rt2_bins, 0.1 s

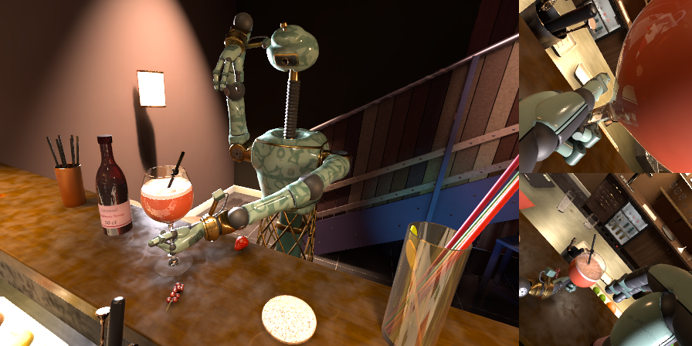R 312 -111 396, 0 0 -100, 100 0 0, 81, tips 13 -10 103, 18 89 104, 3 90 105. L 590 -151 87, 29 -94 18, -87 -18 46, 0, tips 53 -81 67, 19 -39 54, 4 -39 48. Camera 934 243 388, -88 -36 -31, -39 92 5

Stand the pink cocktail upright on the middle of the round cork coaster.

0 128 128 128 128 128 128 0 128 128 128 128 128 128 128 128 128 128 133 133 128 128 128 255 128 128 128 128 128 128 128 128 127
